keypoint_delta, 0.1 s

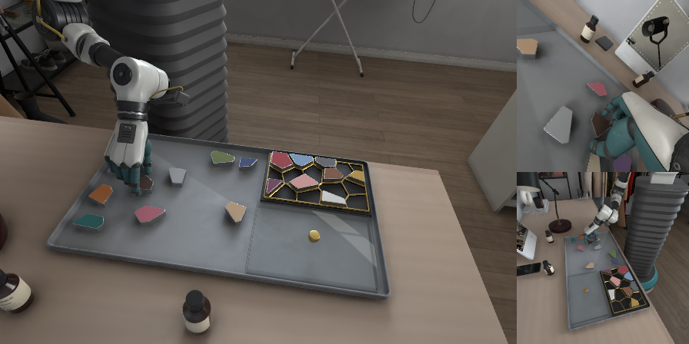R -232 522 493, -1 100 0, -8 0 -100, 33, tips 15 14 124, 15 80 125, 6 44 74, -10 41 66, -22 39 60. Base. Camera 544, 4 70 72, 100 -5 0

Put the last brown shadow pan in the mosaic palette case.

R500500500499500495500500505t500506500i500495500m500500500r500500500l500500500 B500500500
